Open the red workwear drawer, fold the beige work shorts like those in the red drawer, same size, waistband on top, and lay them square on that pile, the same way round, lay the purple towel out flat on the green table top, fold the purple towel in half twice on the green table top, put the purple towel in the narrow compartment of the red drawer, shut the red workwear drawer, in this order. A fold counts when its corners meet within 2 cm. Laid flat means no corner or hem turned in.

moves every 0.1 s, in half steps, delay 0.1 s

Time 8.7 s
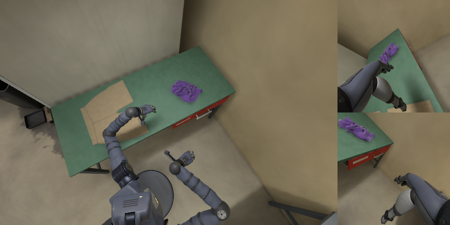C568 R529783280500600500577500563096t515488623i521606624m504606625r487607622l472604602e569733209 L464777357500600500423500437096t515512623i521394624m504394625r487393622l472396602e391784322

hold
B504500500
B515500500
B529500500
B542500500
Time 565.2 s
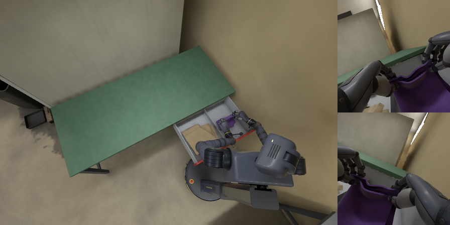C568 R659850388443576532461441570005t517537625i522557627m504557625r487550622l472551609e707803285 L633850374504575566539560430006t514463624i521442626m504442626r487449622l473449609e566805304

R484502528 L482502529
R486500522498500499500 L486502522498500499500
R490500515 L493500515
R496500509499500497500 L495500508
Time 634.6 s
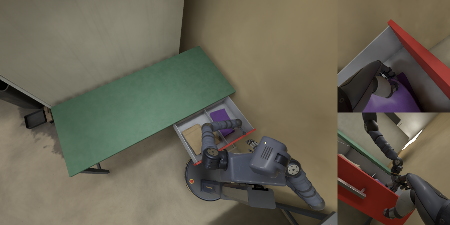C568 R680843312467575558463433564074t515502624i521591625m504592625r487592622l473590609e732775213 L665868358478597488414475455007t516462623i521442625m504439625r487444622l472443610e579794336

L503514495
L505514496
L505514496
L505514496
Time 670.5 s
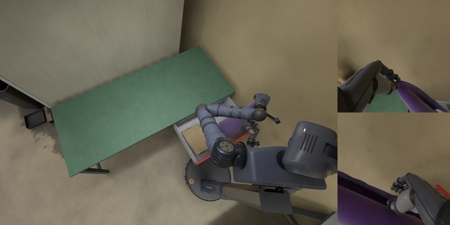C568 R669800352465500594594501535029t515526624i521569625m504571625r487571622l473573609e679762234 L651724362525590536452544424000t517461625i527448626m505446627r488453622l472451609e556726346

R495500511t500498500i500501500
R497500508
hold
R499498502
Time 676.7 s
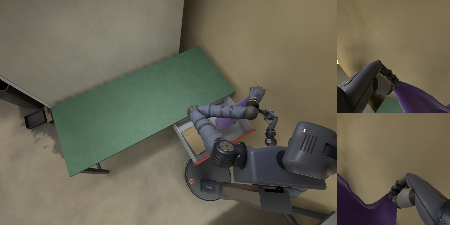C568 R684763363460520590576452544000t516542623i521554625m504554625r487549622l473552609e685761231 L639710370537576553467564431000t514461625i521447626m505447627r488453622l472451609e541725343

R510440521502496478500 L471482519507498493500e464496489
R507440522502496478500 L469486518507498493500
R505440522500496478500 L471486519507496493500
R503438521500496478500 L470484521507496493500
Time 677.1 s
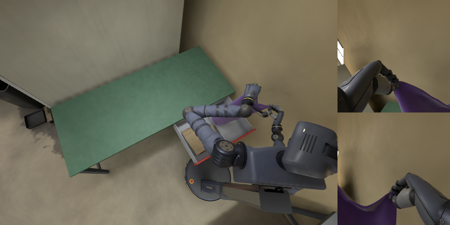C568 R686750368461526589566440546000t516542623i521554625m504554625r487549622l473552609e683763236 L632706375540571558472569434000t514461625i521447627m505447627r488453622l472451609e533725340

R502440523501496479500 L470486521507498493500
R501440524500496481500 L468488520507498493500
R498440525500496481500 L467488522506498494500
R494440524501496479500 L466486523506498494500
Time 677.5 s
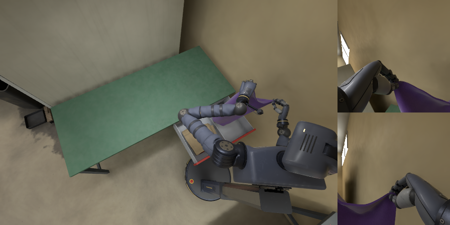C568 R686737373463531587554431548000t516542623i521554625m504554625r487549622l473551609e681766245 L626703380543566561477574437000t514461625i521447627m505447627r488453622l472451609e526724336

R492442523501496479500 L466488523507496493500
R489442524501496479500 L466490523507496493500e465492477
R486442525500496481500e518506557 L466490523507498493500
R484444525500496481500e537502557 L465490525507498493500
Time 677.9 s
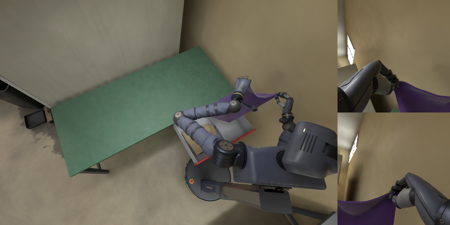C568 R684725378465536586542424549000t516542623i521554625m504554625r487549622l473551609e682768257 L618701385545561566482578440000t514461625i521447627m505447627r488453622l472451609e518723331

R483444527501496479500e552498560 L465492525506498494500
R482444529501496479500e559494564 L465490525506498494500
R482446529500496481500e564488567 L462492525507496493500
R480448530500496481500e555484569 L461494527507496493500
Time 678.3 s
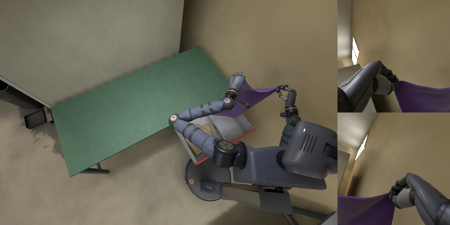C568 R680714384468541585529418550000t516542623i521554625m504554625r487549622l473551609e694767271 L611699391546556569487581443000t514461625i521447627m505447627r488453622l472451609e512722325

R478450531501496479500 L461494527507498493500
R473450530501496479500 L458494528507498493500
R469452530501496479500t502519492 L457496529507498493500
R469456530500496481500 L458494528506498494500
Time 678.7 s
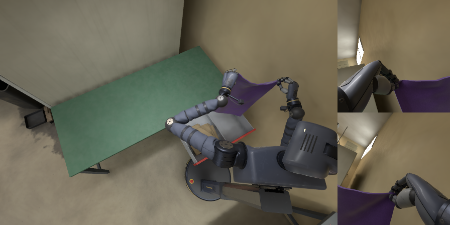C568 R675703391473545585515415550000t516542623i521554625m504554625r487549622l473551609e700763287 L602697397548549572492585448000t514461625i521447627m505447627r488453622l472451609e507722319

R471462526501496484500 L466496523506498494500
R477470521500496488500t502519492 L474498519505498496500
R487480513501498491500 L482498512502498497500
R493488507l500499500 L488498507
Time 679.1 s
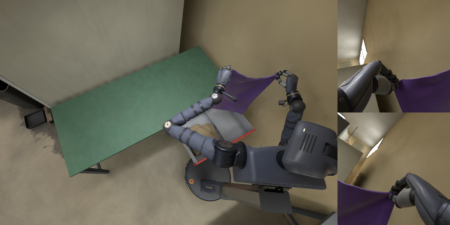C568 R670697396475548584505414550000t516543623i521555625m504554625r487549622l473551609e701758298 L596697402549546574495586450000t514461625i521447627m505447627r488453622l472451609e504722316

hold
R498498499
hold
hold
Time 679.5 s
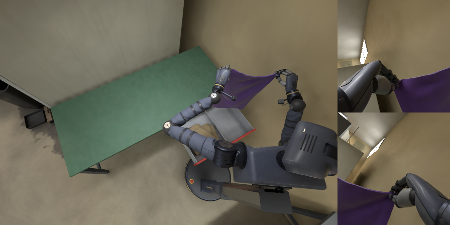C568 R669696396475547585505413550000t516543623i521555625m504554625r487549622l473551609e701758298 L595697402549546575496586450000t514461625i521447627m505447627r488453622l472451609e504722316

hold
hold
hold
hold
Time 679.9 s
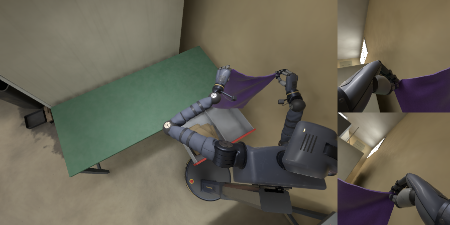C568 R669696396475547585505413550000t516543623i521555625m504554625r487549622l473551609e701758298 L595697402549546575495586450000t514461625i521447627m505447627r488453622l472451609e504722316

hold
hold
hold
hold
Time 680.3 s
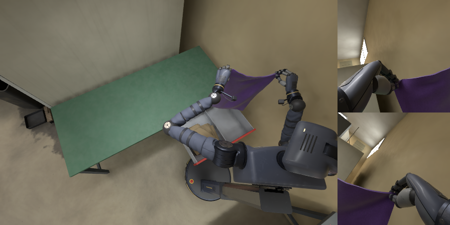C568 R669696396475547585505413550000t516543623i521555625m504554625r487549622l473551609e701758298 L595697402549546575495586450000t514461625i521447627m505447627r488453622l472451609e504722316

hold
hold
hold
hold
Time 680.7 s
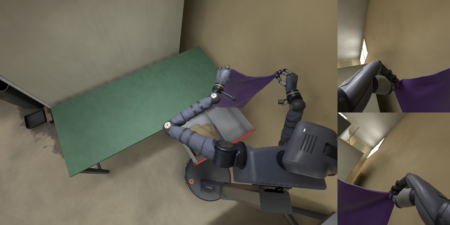C568 R669696396475547585505413550000t516543623i521555625m504554625r487549622l473551609e701758298 L595696402549546575495586450000t514461625i521447627m505447627r488453622l472451609e504722316

hold
hold
hold
hold
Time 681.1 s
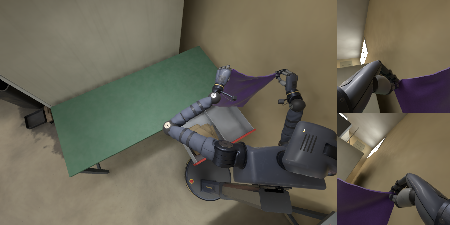C568 R669696396475547585505413550000t516543623i521555625m504554625r487549622l473551609e701758298 L595697402549546575495586450000t514461625i521447627m505447627r488453622l472451609e504722316

hold
hold
hold
hold
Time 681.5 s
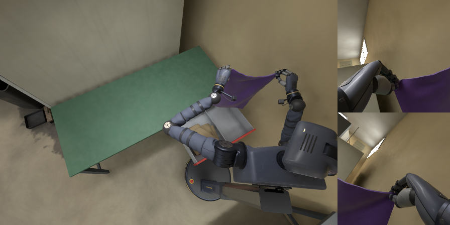C568 R669696396475547585505413550000t516543623i521555625m504554625r487549622l473551609e701758298 L595697402549546575495586450000t514461625i521447627m505447627r488453622l472451609e504722316

hold
hold
hold
hold
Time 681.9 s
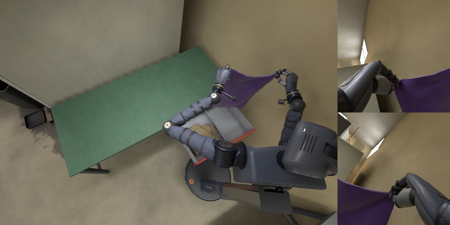C568 R669696396475547585505413550000t516543623i521555625m504554625r487549622l473551609e701758298 L595697402549546575495586450000t514461625i521447627m505447627r488453622l472451609e504722316

hold
hold
hold
hold
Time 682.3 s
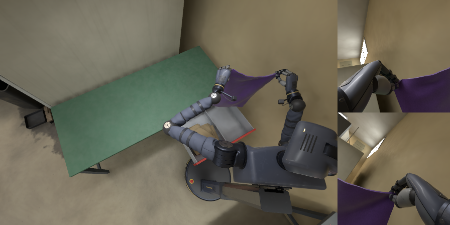C568 R669696396475547585505413550000t516543623i521555625m504554625r487549622l473551609e701758298 L595697402549546575495586450000t514461625i521447627m505447627r488453622l472451609e504722316

hold
hold
hold
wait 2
B499500498
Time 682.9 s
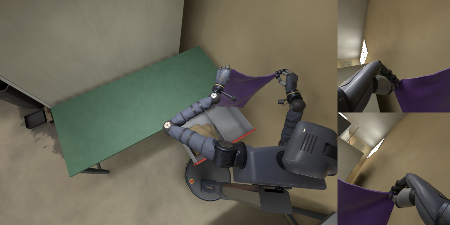C568 R669696396475547585505413550000t516543623i521555625m504554625r487549622l473551609e701758298 L595697402549546575495586450000t514461625i521447627m505447627r488453622l472451609e504722316

B495500490
B489500478
R503498495 L503498495 B483501465
L505496492 B478501454
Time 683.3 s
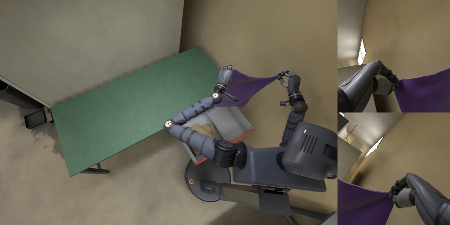C568 R677697390480548586507414550000t516543623i521555625m504554625r487549622l473551609e703758290 L603697400553546571493586450000t514461625i521447627m505447627r488453622l472451609e508722318

R507496490 B473501445
L503496495 B469502437
B465502429
R499500497 B463503425
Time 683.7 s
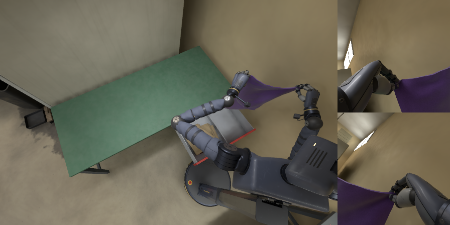C568 R700697364496548588517414547000t516543623i521555625m504554625r487549622l473551609e707758261 L629697387565546561484586452000t514461625i521447627m505447627r488453622l472451609e520722326

L499498497 B462503423
B461503422
B462503425
B464503427
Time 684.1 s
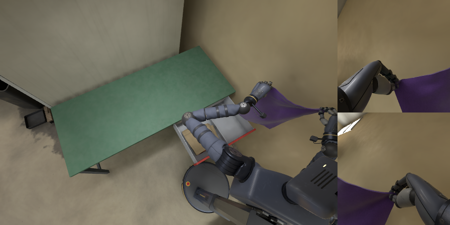C568 R720697325517547586527413542000t516543623i521555625m504554625r487549622l473551609e703758224 L658696365577546544473586458000t515461625i521447627m505447627r488453622l472451609e537722331

B466502433
R498500503498500499500 B469502441
B474502448
L498502503 B479501457
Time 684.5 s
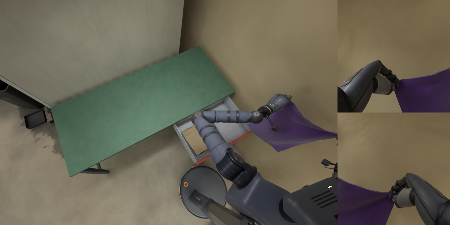C568 R729696292533548582534414537000t516543623i521555626m504554625r487549622l473551609e695758196 L675696342584546529466587463000t515461625i521447626m505447627r488453622l472451609e551722332

R500500504 L500502504 B485501470
L498502506 B491501482
R500500507 B495501492
R500502507 L498502506 B492501498
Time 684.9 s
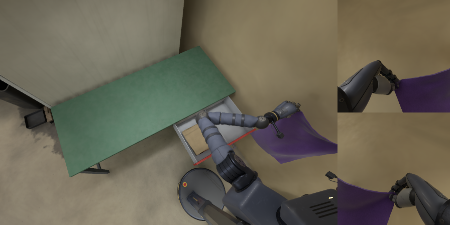C568 R731696281538548579536414535000t516543623i521555626m504554625r487549622l473551609e690758187 L679696335586546524463586466000t515461625i521447626m505447626r488453622l472451609e554722331

R500500504 B482501500
B470500501
B458500503
B449500502
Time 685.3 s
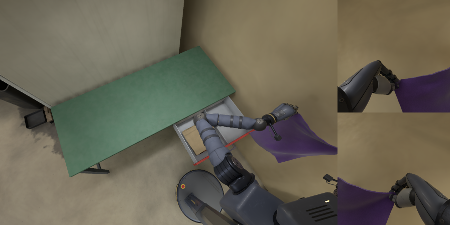C568 R724697274538548579537414535000t516543623i521555626m504554625r487549622l473551609e682758179 L672697328586546523463586465000t515461625i521447626m505447626r488453622l472451609e546722323

B441500501
B437500501
B435500501
B436500500
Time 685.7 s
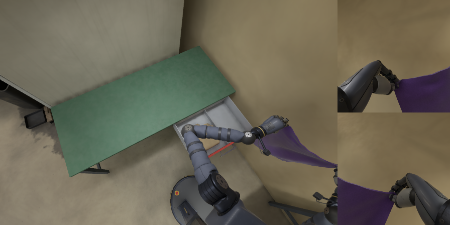C568 R703696255538548579536414535000t516543623i521555626m504554625r487549622l473551609e663758161 L652696309586546523463586466000t515461625i521447626m505447626r488453622l472451609e527722305

B439500500
B444500500
B452500500
B462500500
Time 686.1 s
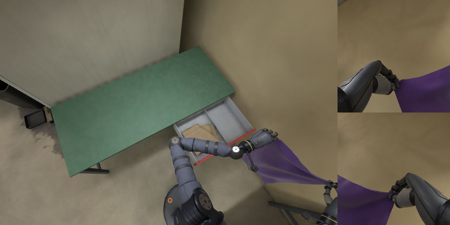C568 R685696237538547579536413534000t516543623i521555626m504554625r487549622l473551609e645758144 L634696291586545523464587466000t515461625i521447626m505447626r488453622l472451609e510722289

B474500500
B487500501
B497500502
B501500506
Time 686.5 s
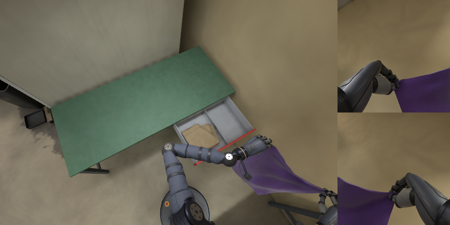C568 R680696234538548579536413535000t516543623i521555626m504554625r487549622l473551609e640758140 L628696287586545524464587466000t515461625i521447626m505447626r488453622l472451609e504722283

B502500513
B502500522
L492496497 B502500530
R494498498 B503500538
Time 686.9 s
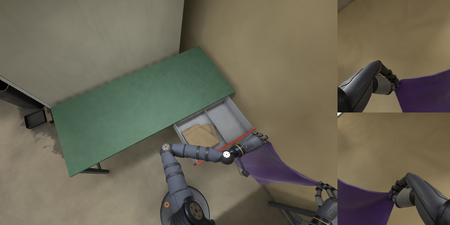C568 R676696243532548582534414537000t516543623i521555626m504554625r487549622l473551609e642758146 L622696293584546529466586463000t515461625i521447626m505447626r488453622l472451609e497722281

R496500502 L496500502 B504500545
B504500552
B505500558
B505500564
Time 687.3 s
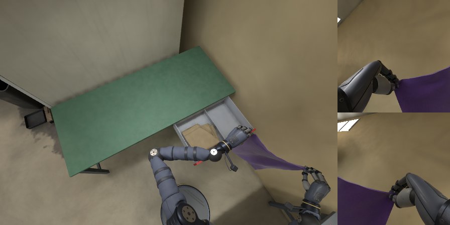C568 R663697263520548585528414542000t516543623i521555626m504554625r487549622l473551609e643758162 L602697304579546541472586458000t515461625i521447627m505447626r488453622l472451609e480722273

R496498500 L497498498 B505500569
L495498497 B505500574
R496498500500498500500 B506500577
B506500580
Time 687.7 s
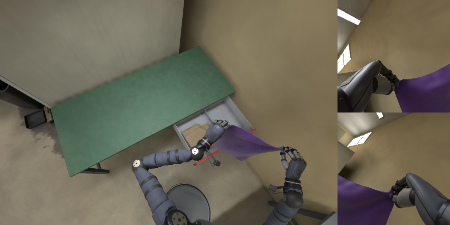C568 R639697287500548588518414547000t516543623i521555626m504554625r487549622l473551609e642758184 L570696313568546557481586453000t514461625i521447627m505447627r488453622l472451609e458722257

L500500500500498500500 B507501582
L500500500 B507501584
B507501584
B506501584
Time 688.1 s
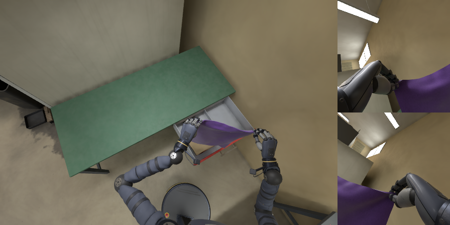C568 R607697308478548585506414550000t516543623i521555626m504553625r487549622l473551609e635758209 L533697316551546573494586450000t514461625i521447627m505447627r488453622l472451609e439722234

R499498497 B506501583
L499498497 B506501582
B506501580
B506501577
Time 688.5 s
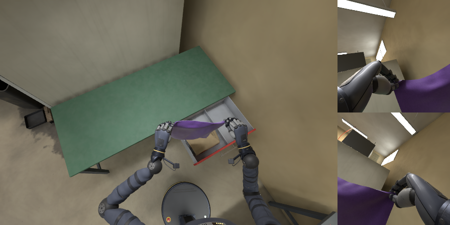C568 R570697319458548577493414550000t516543623i521555626m504553625r487549622l473551609e622758230 L497697310532546583506586450000t514461625i521447627m505447627r488453622l472451609e425722207

B506501573
B505501568
B505501563
R504498498 L503498499 B504501558
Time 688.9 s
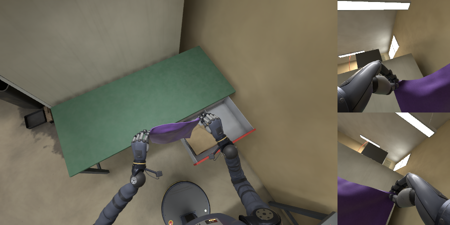C568 R538697322443548567483414548000t516543623i521555626m504553624r487549622l473551609e607758246 L468697298514546588516586452000t514461625i521447627m505447627r488453622l472451609e420722182

B504501552
B503500545
L503500499 B503500538
B502500531
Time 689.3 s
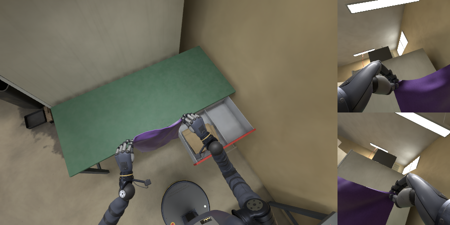C568 R517696320435548558477414545000t516543623i521555626m504553624r487549622l473551609e596758254 L451696286502546589523586455000t514461625i521447627m505447627r488453622l472451609e419722165

R503500499 B502500523
B501500515
R504500500 L503500502 B500500508
hold
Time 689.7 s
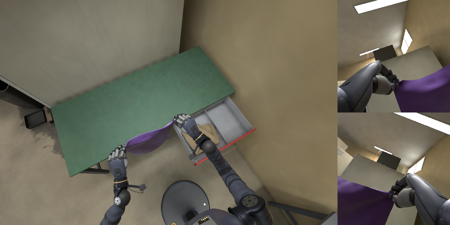C568 R509697319432548555475414544000t516543623i521555626m504553624r487549622l473551609e592758257 L445697282497546589525586456000t513461625i521447626m505447627r488453622l472451609e419722159

R504498500
hold
L500498500500502500500
hold
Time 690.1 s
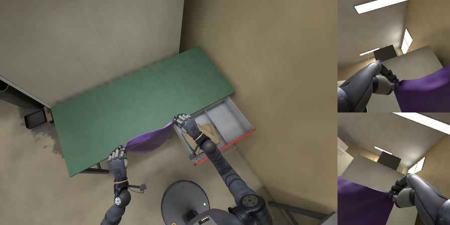C568 R510696319432548555475414544000t516543623i521555625m504553624r487549622l473551609e592758257 L445696282498546589525586456000t513461625i521447627m505447627r488453622l472451609e419722159

hold
hold
hold
hold
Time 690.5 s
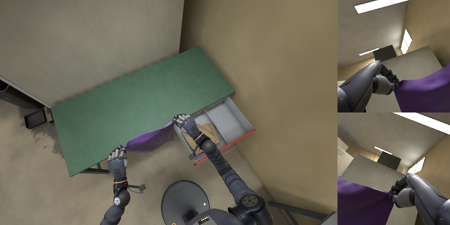C568 R510696319432548555475414544000t516543623i521555625m504553624r487549622l473551609e592758257 L445696282498546589525586456000t513461625i521447627m505447627r488453622l472451609e419722159

hold
hold
hold
hold
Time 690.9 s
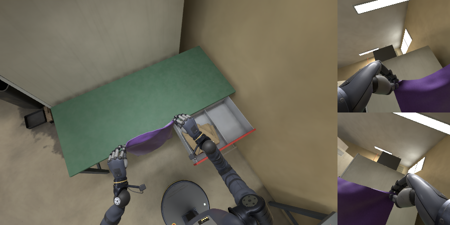C568 R509696319432548555475414544000t516543623i521555626m504553624r487549622l473551609e592758257 L445696282498546589525586456000t513461625i521447627m505447627r488453622l472451609e419722159

hold
hold
hold
hold
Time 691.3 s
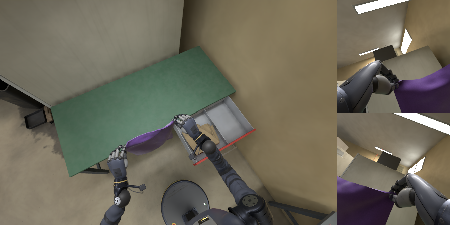C568 R510696319432548555475414544000t516543623i521555625m504553624r487549622l473551609e592758257 L445696282498546589525586456000t513461625i521447627m505447627r488453622l472451609e419722159

hold
hold
hold
hold
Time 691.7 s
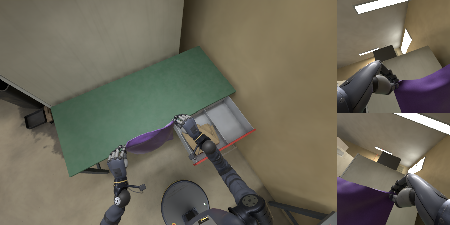C568 R510696319432548555475414544000t516543623i521555625m504553624r487549622l473551609e592758257 L445696282498546589525586456000t513461625i521447627m505447627r488453622l472451609e419722159

hold
hold
hold
hold
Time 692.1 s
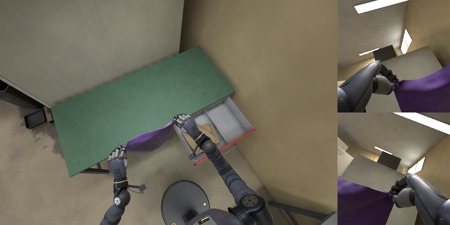C568 R510696319432548555475414544000t516543623i521555625m504553624r487549622l473551609e592758257 L445696282498546589525586456000t513461625i521447627m505447627r488453622l472451609e419722159

hold
R500502500 L500502500
R500508500e500508500 L500508500e500508500
R501518498e500520500 L500518500e500518500
